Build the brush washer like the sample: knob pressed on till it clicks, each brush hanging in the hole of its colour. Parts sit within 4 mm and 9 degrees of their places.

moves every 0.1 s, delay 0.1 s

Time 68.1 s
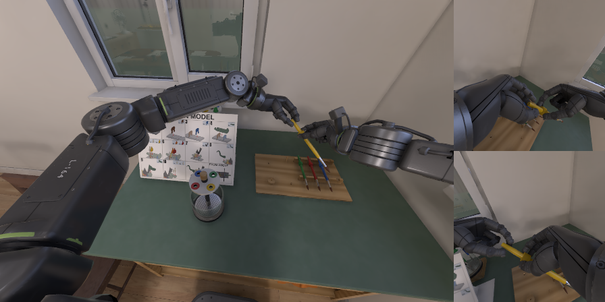C544 R556574344444562554569500572014t513524604i520551606m505552605r492535551l482534546e621543254 L548568350561556444432500427010t513472604i520450605m505449605r492466556l482467550e442552318

Li500505500m500505500
Lt500497500i500505500m500505500
Lt500497500i500505500m500505500
Rt500502500i500498500 Lt500501500i500502500m500501500
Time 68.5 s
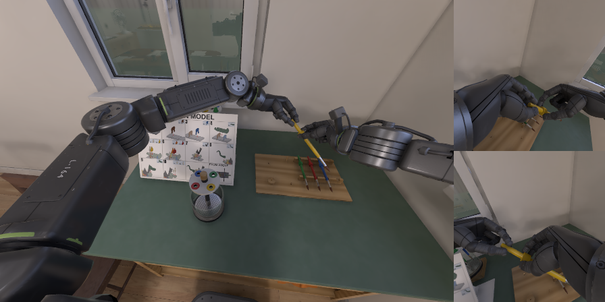C544 R556574344444562554569500572014t512524604i520550606m505552606r492535551l482534546e621543254 L548568350561556444432500427003t513470604i520455606m505453606r492466556l482467550e442552318

Rt501500500i500501500m500499500 Lt500497499i499501499m500501499r500500498l500500499
R499499499500499500500t500499500m500501500 Ll500500498
Rt501499500i500502500m500502500 Lt500494499i500502499m500503499r500500497
Rt500498500i500503500m500503500 Ll500499498
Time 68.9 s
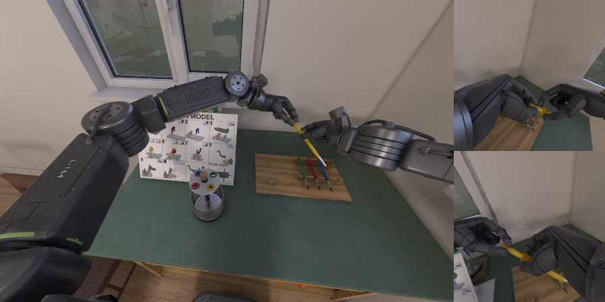C544 R556574344443562554569500573017t512522605i520552606m505553606r492535551l482534546e621543254 L548568350561556444432500427002t513470604i520456605m506454605r492466554l482467549e442552318

Rt500497500i500503500m500504500 Lt500496499r500499498
R503495495t500496500i500507500m500506500r500500501l500500501
R510487489t500498500m500504500r500499502
R519489488498503500500r500499503l500500501 L494496495502501501500
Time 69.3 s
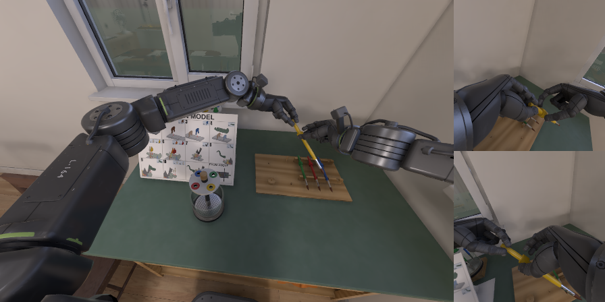C544 R557573343443562554569500573026t512519605i520558606m505558606r492535552l482534547e622543251 L548568350561556444432500427001t513470604i520457605m506454606r492466552l482466547e442551317

R528500495494508499500t500501500i500501500l500500501 L487491489505502504500
R533515505490513499500r500500502l500500501 L477483483509503507500
R534528515488516498500l500500501 L468474477512505510500
R533536521487518498500l500500501e492499520 L461468474515506512500e466460488
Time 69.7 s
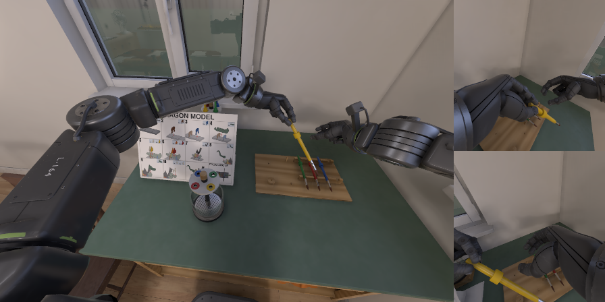C544 R568576344450568554577506563026t512520605i520559606m505559606r492534555l481534548e622544249 L541564346555565448430502429001t513470604i520457605m506454606r492466552l482466547e435545317

R533539522486518498500l501499502e490498525 L458465472516507513500
R533539522486518498500l501499502 L457463471517507514500
R534539521486518498500 L457462471517507514500
R535540521486519498500 L456462472517507514500
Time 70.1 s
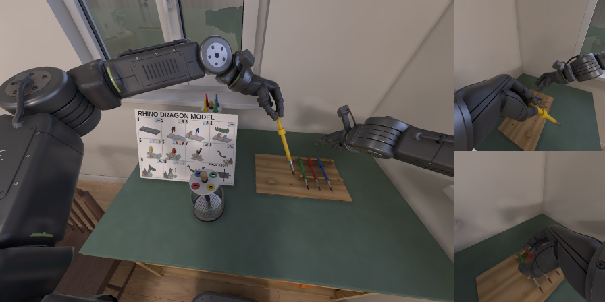C544 R581590351462577551589514544026t512520605i520559606m505559606r492534555l482533550e620544257 L527553337540582459424505435001t513470604i520457605m506454606r492466552l482466547e423531310

R535541521486519498500 L455464473517507514500
R534542520486519498500e482507532 L453467473517507514500
R534542520486518498500e479508534 L452471473517507514500e473478474
R534542519487518498500e477511535 L450477473516507514500e471482473
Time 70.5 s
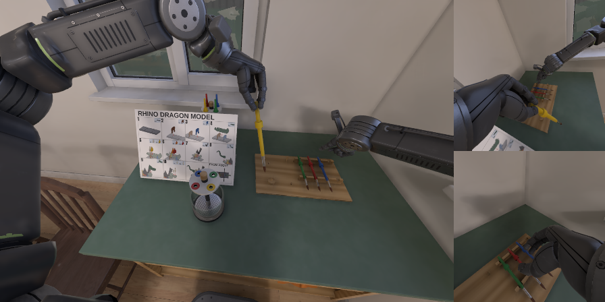C544 R593605358474586544596518521026t512520605i520559606m505559606r492534555l482533550e614546268 L511542329524594475419505442001t513470604i520457605m506454606r492466552l482466547e413522302

R534542518487518498500e474515536 L448485473516507515500t501496499i500501500m499504498
R532542516487518498500 L450495475516506514500
R529540514488517498500 L454506478515506513500
R522534510490513498500 L463513483512505511500
